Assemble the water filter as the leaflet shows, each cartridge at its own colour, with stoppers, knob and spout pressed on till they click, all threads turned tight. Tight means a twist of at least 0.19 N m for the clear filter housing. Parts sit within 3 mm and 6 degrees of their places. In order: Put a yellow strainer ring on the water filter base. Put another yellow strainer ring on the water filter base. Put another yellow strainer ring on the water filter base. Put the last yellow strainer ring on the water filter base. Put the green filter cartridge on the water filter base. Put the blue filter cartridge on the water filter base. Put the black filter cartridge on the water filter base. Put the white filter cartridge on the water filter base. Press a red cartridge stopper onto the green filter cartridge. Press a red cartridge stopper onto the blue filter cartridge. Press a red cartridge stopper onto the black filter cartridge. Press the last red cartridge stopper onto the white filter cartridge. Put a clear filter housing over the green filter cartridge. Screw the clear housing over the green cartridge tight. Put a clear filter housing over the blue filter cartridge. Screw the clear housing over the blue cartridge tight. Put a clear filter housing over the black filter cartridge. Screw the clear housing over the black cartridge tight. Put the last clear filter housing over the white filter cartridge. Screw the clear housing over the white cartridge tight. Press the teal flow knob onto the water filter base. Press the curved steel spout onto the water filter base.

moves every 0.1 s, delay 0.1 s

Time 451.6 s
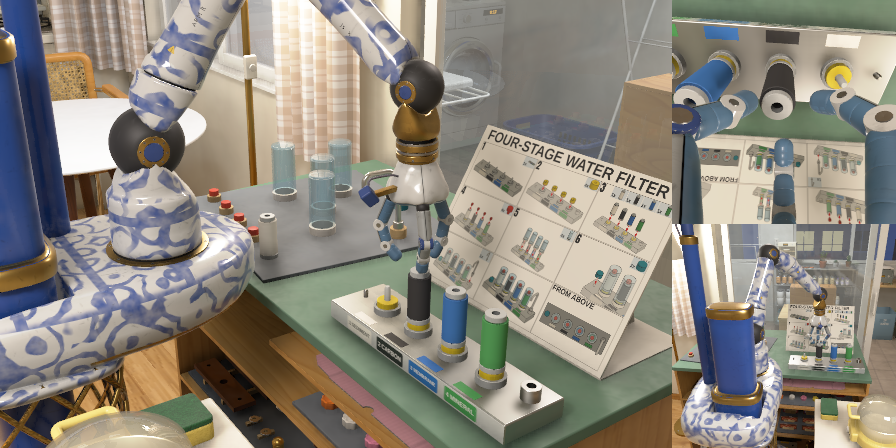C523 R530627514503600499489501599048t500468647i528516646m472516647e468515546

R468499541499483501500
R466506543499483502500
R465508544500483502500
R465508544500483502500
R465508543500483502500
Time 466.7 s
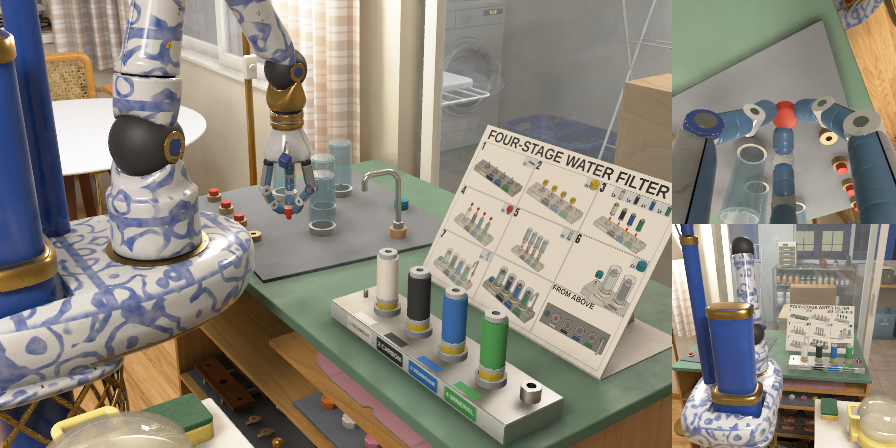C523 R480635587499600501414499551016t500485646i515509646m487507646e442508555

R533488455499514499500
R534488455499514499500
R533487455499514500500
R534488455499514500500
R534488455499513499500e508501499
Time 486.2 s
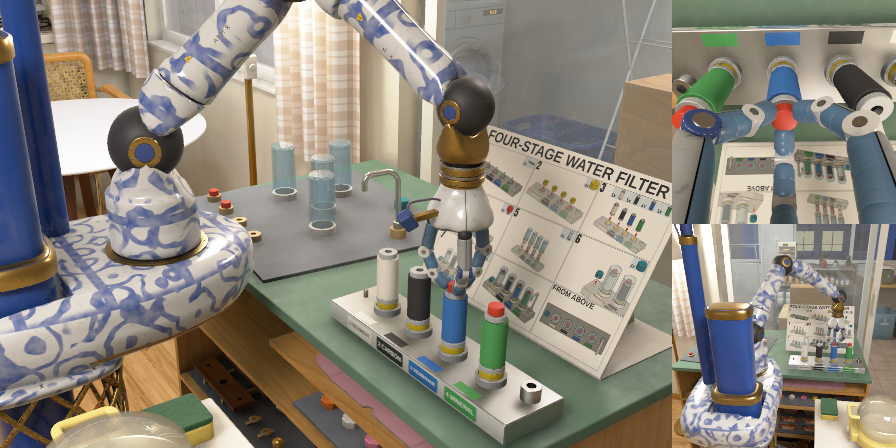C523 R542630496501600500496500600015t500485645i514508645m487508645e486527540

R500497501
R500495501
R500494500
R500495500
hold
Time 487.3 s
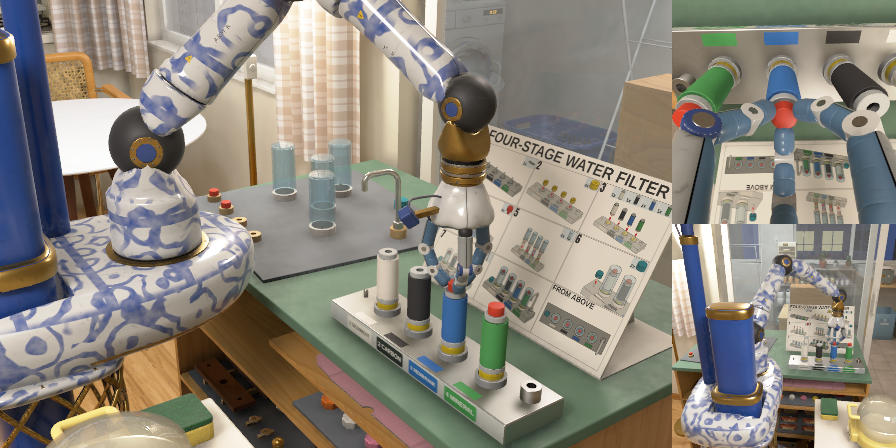C523 R542629497500600501496499600018t500483646i515509646m486508646e485527540

Rt500499499i501501499m499501499
Rt500498499i502501499m498501499
R500498500t500493500i506503500m493504500
R499494501
R496485506500497500500t500496501
R492478513500493500500
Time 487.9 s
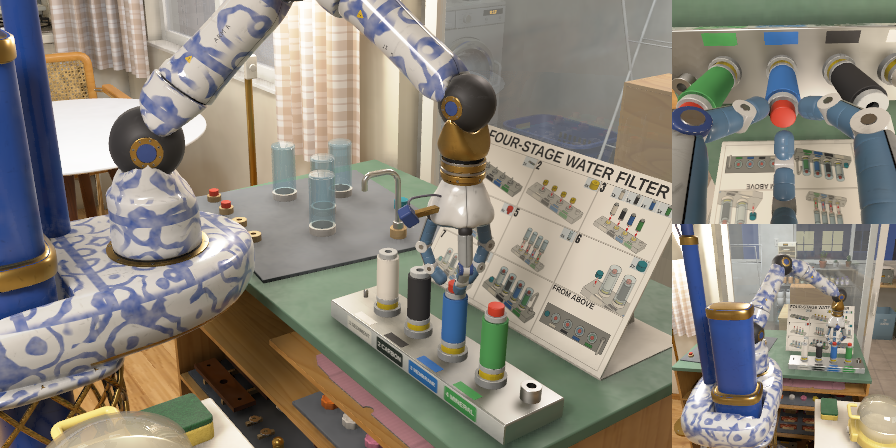C523 R542628497500600501496499600027t500478645i519511646m482511646e485527540

R483481525500490500500
R476489535500488500500
R471497542500486500500e467481513
R470503545501486501500
R469507546501486501500
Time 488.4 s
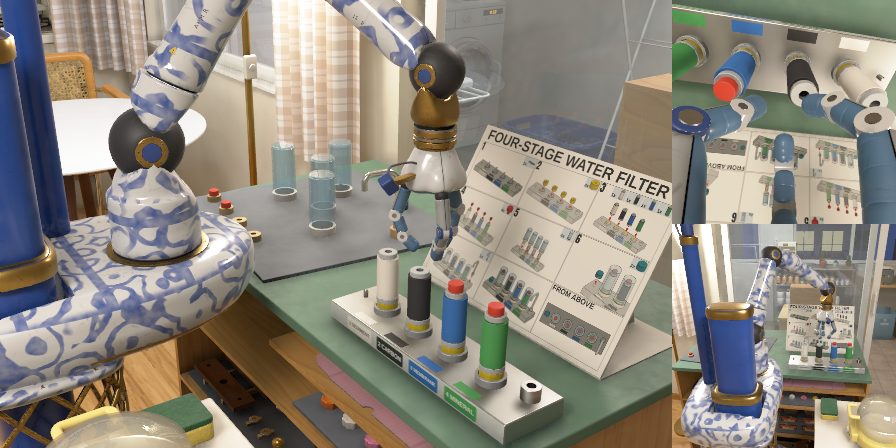C523 R532621511501600500477500597034t500476646i522512646m478513646e470517545

R469508545500486501500
R469508545500486501500
R470508546500486501500
R470508545500486500500
R469508545500486500500
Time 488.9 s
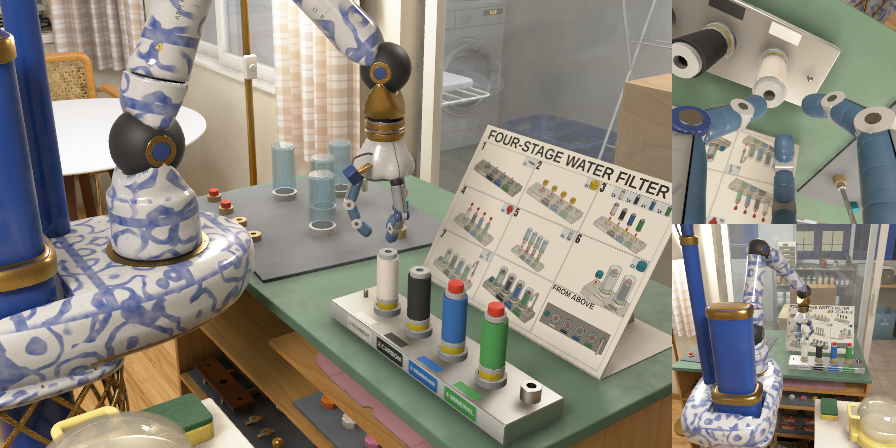C523 R517625536500600500453500588034t500476646i522512646m478513646e455510547

R469508545501486501500
R470508545501486501500
R470508545501486501500
R469508545500486500500
R469507544500486500500
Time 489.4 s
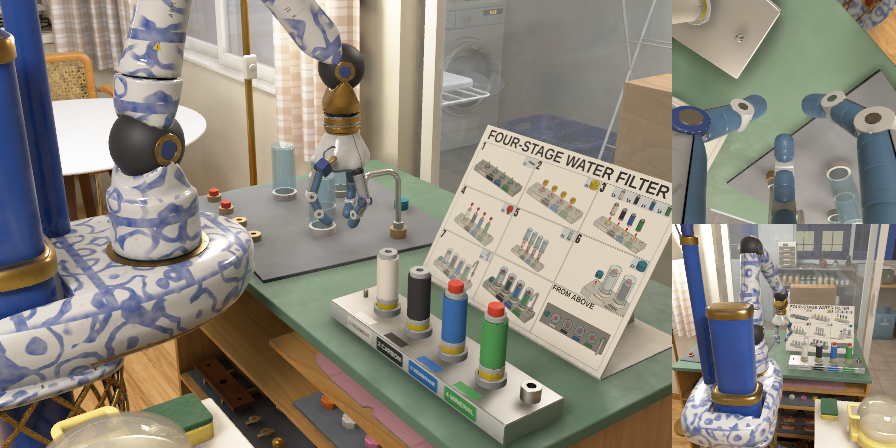C523 R503629558501600500434500575034t500476646i522512646m478513646e446508548

R470507545501486500500e492501513
R470508545501486501500
R470508545501486501500
R471508545501486501500
R471508545501486500500
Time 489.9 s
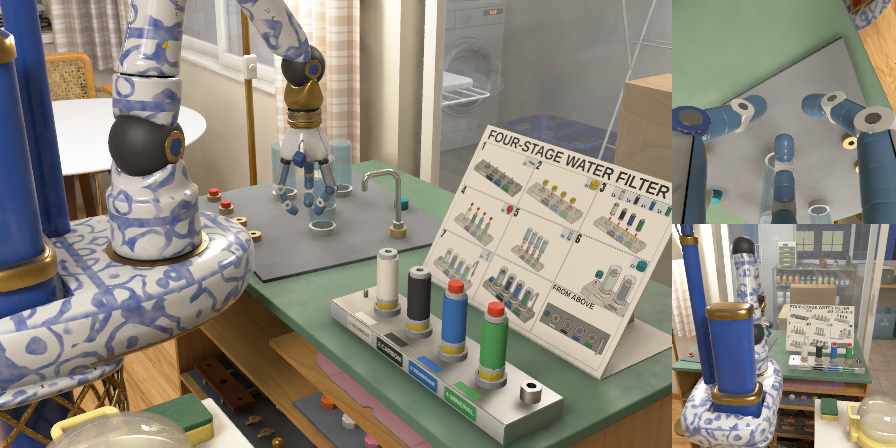C523 R485634585501600500415501553034t500476646i522512646m478513646e442508555

R470508546501486500500
R470507546501486501500
R470508545501486501500
R470508545501486500500
R470508546501486500500e490512528
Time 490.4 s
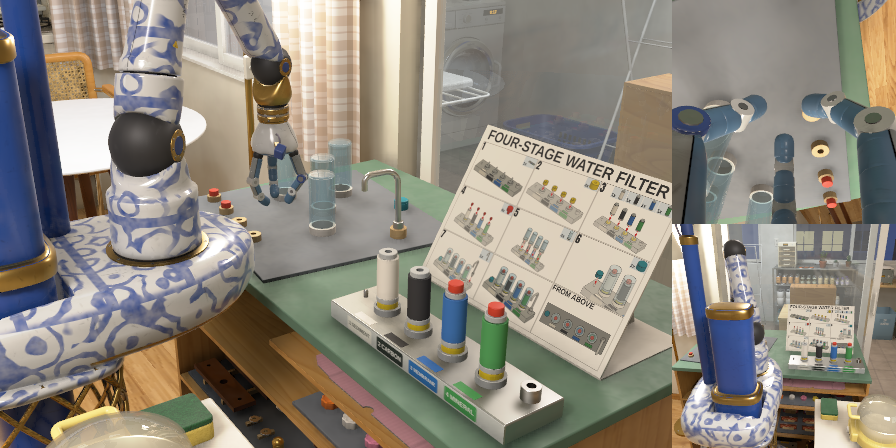C523 R470638609500600500405500530034t500476646i522512646m478513646e440512567

R471508546500486501500
R471508546500486501500
R471508546501487500500
R471508546501487500500
R471508545501486500500
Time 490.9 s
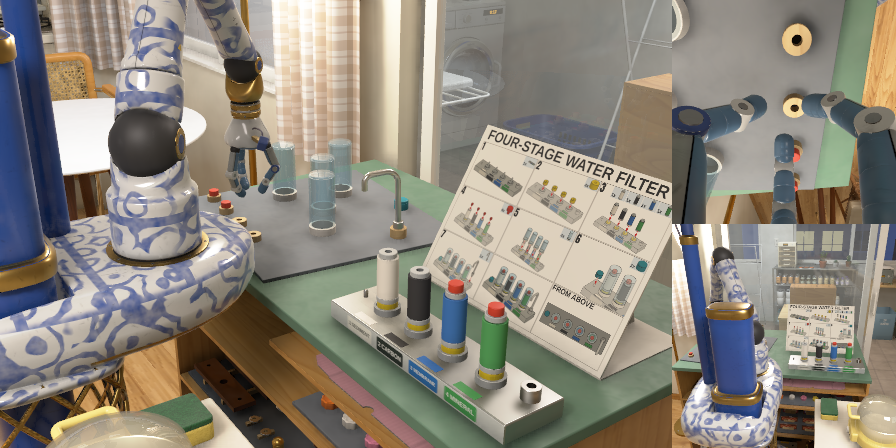C523 R454642634501600499400501505034t500476646i522512646m478513646e435520582

R474508541501487501500e490519524
R477507536501489501500
R481505529501491500500
R486503522501493500500
R492502512
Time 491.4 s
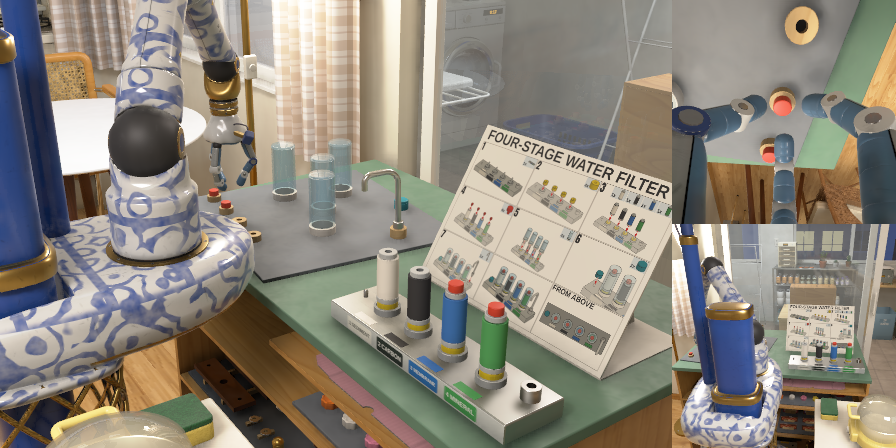C523 R441646654500600499401500483034t500476646i522512646m478513646e430529594

R498501504
hold
hold
R501513498
R500525497
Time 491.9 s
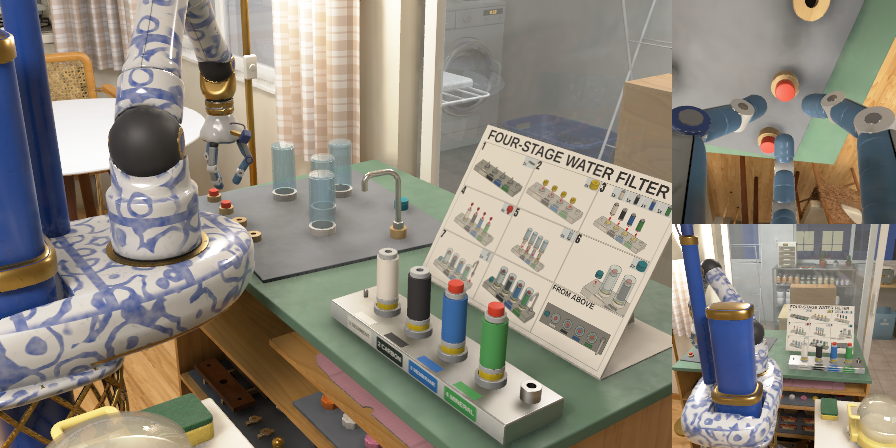C523 R439647657500600500402500480034t500476646i522512646m478513646e430531596

R500528499
R500522500
R500512500
R500504499
hold
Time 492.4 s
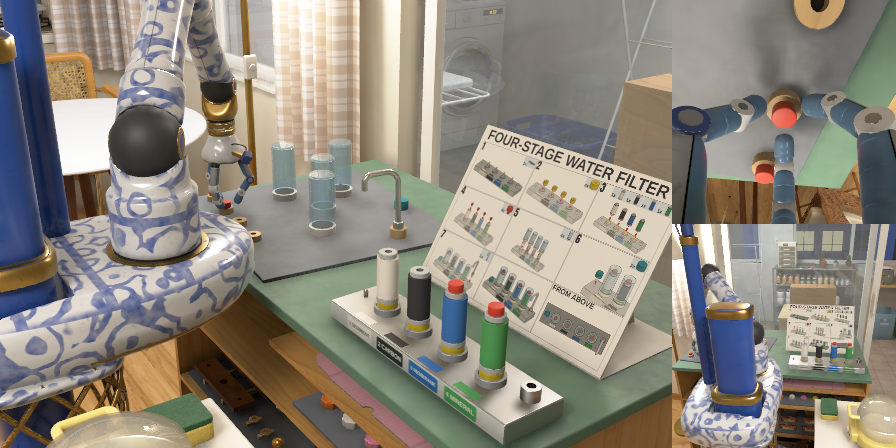C523 R439658657500600500402500480034t500476646i522512646m478513646e431537601

hold
R500500501t500501500i498499500m502499500
R499500501t500504500i496498500m504498500
hold
Rt500504500i496498500m504498500
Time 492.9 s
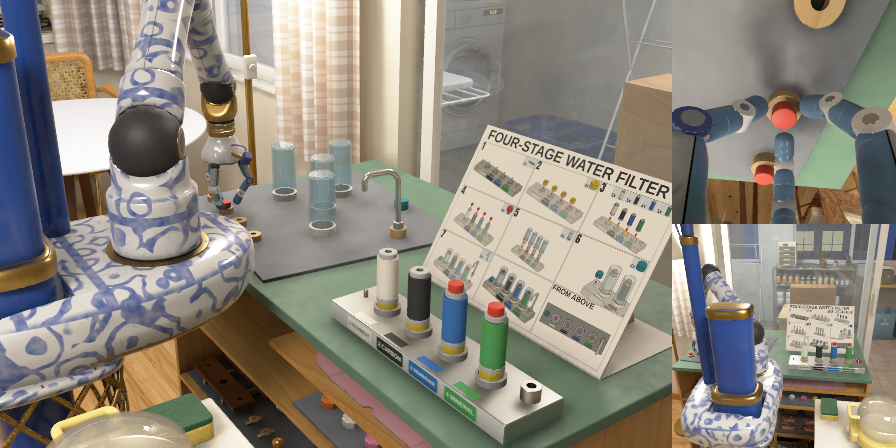C523 R439658657500600500402500480029t500478646i520511646m480512646e431537601

Rt500504500i496498500m504498500
Ri496498500m504498500
Rt500504500i496498500m504497500
Rt500504500i496498500m504497500
Rt500499500i499499499m501499499
Rt500503498i494497497m506497497
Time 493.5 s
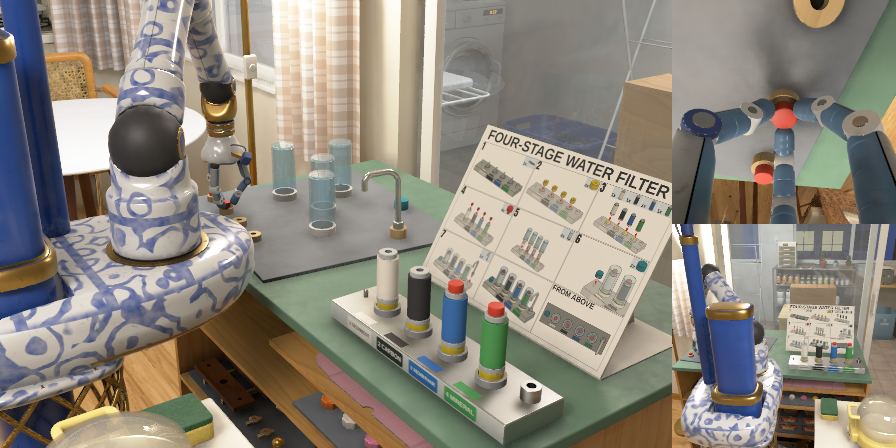C523 R439658657500600500402500480019t500483646i515509647m485509647e431537601

R500497500t500507496i489494494m511494494
R500494500t500511495i487493493m513493493
Ri487493493
R500498499t500509496
hold
